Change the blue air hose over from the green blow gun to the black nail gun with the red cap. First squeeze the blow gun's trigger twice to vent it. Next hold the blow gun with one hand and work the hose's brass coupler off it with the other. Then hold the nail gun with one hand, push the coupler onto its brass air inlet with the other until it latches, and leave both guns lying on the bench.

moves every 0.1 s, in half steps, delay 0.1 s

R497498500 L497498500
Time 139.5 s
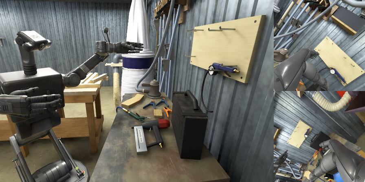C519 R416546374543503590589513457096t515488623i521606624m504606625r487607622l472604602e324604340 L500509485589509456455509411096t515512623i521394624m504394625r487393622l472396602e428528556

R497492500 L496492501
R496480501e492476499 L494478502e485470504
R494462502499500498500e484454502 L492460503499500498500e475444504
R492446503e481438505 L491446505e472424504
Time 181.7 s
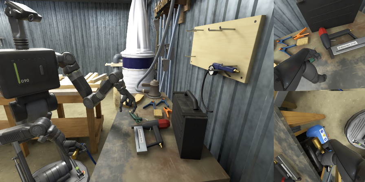C519 R432628402593517533491596475000t519556618i523561626m505543619r489544556l478542551e314606383 L482604454478592468406471480054t515488625i524419626m506419626r490459566l478461560e417604496

L454492392492522529500t500498500i500505500m500505500e552468498
L450492397494524528500t500498500i500503500m500504500e554462504
L445492401495524529500t500495499i500504499m500504499l501500499e548462490
L441494399495522529500t502475494i499513497m500512496r500500498l501500498e533466467
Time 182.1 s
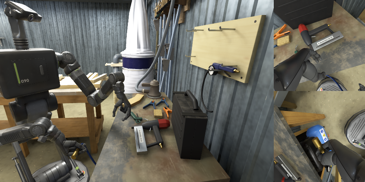C519 R432627402593517533491596475000t519556618i523561626m505543619r489544556l478542551e314606383 L472603433455584470412452497041t515482624i524426626m506426626r490459566l478461560e426598492

L440498397496522528500t500496499i500503499m500503499r499500500l500500499e522470450
L439500398498524527500t499506501i500497501m500497501e518468445
L435504396501524527500r500500501l500500501e522462447
L435510401505524526500e526456449
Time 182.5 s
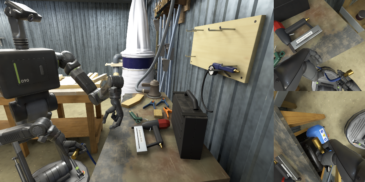C519 R432628402593517533491596475000t519556618i523561626m505543619r489544556l478542551e314606383 L459603413435573478424436511032t515476624i523429625m506429625r490460566l478461559e431591484

L438524404508522524500e524450446
L442538409512520521500e517446441
L445552419511516517500e510452444
L447560438511510511500e504464454
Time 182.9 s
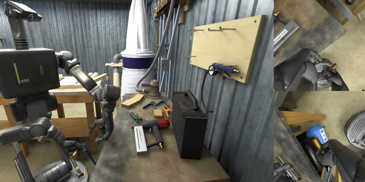C519 R432627402593517533491596475000t519556618i523561626m505543619r489544556l478542551e314606383 L447608394422562494438423516038t515480624i523427625m506427625r490460566l479461560e436581472

L446558463508504507500e501484479
R498496501 L448548482e502498499
L454536496500500500500e503504510
L466524501e504504512
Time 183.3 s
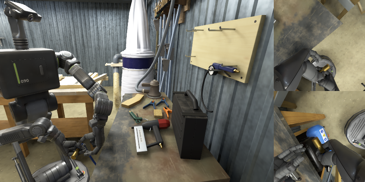C519 R432627402593517533491597476000t519556618i523561626m505543619r489544556l478542551e314606383 L436619387419559499442420514038t515480624i523427625m506427625r490459566l479461560e436577467

L480512500e503502508
L493504501
hold
hold
hold
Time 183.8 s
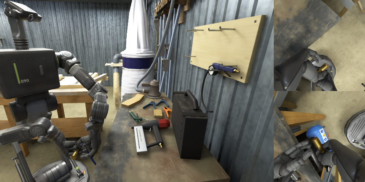C519 R432628402593517533491597476000t519556618i523561626m505543619r489544556l478542551e314606383 L433621387419559499442420515038t515480624i523427625m506427625r490459566l479461560e437577468

hold
hold
L498498504
hold
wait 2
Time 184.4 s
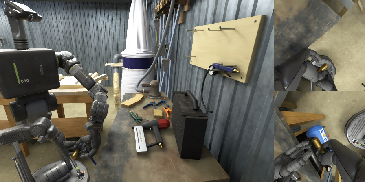C519 R432628402593517533491597476000t519556618i523561626m505543619r489544556l478542551e314606383 L433621388419559499442420515038t515480624i523427625m506427625r490459566l479461560e437577469

L490504500t500497500i500503500m500503500
L480512500503500500500t501487498i500506499m500505499r500500499l500500499
L473518501t500498500i500502500m500501500r500501500l500501500
L474518500503500500500t501489498i500506499m500505499r500500499l500500499
L477518500t500505501i500498501m500500501r500500501l500500501
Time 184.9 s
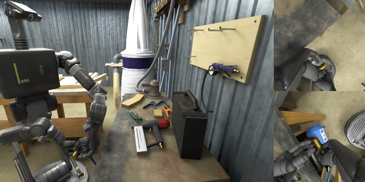C519 R432628402593517533491597476000t519556618i523561626m505543619r489544556l478542551e314606383 L430624388419559500442420514026t515472623i523431625m506430625r490460565l479461559e436579469

L480514500503500500500t500504501
Rt500515491i498481493m500497499 L488506501
Rt500512493i498482493m500499499 L494500502i500499500m500499500
Rm500499499
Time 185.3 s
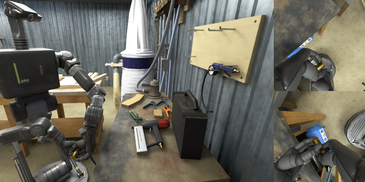C519 R432628402593517533491597476000t519556618i524561626m505543619r489544556l478542551e314606383 L426627388419558501442419512031t515476624i523430626m506430625r490460566l478461560e434580468

Rt500513492m500498499
Rt501514491
Rt501515491i496482493m500497499
Rt501516490m500497498
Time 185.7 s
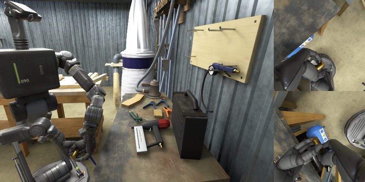C519 R432628402593517533491597476000t518556618i525560626m505543619r489544556l478542551e314606383 L426627388419558501442419512031t515476624i523430626m506430625r490460566l478461560e434581468

Rt501517489i496481492m500496497
Rt502518488i496480491
Rt502519488m500496498
Rt503519488m500496498
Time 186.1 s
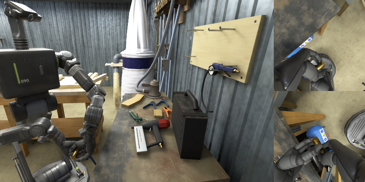C519 R432628402593517533491597476000t517557618i525558625m505542618r489544556l478542551e314606383 L426627388419558501442419512031t515476624i523430626m506430625r490460566l478461560e434581468

Rt504518488m500495497
Rt504519487i495486494m500494496
Ri495485494
Rt504520486i495484493m499494497
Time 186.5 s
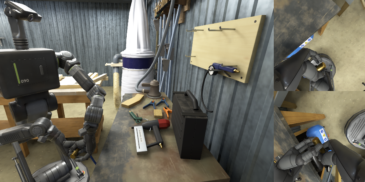C519 R432628402593517533491597476000t517559617i524554623m505542618r489544556l478542551e314606383 L426627388419558501442419512031t515476624i523430626m506430625r490460566l478461560e434581468

Rt505521485i496482492
Rt505522484i497482491m499494497
Rt507523483i498480491
Rt507524482i497481490m499494497
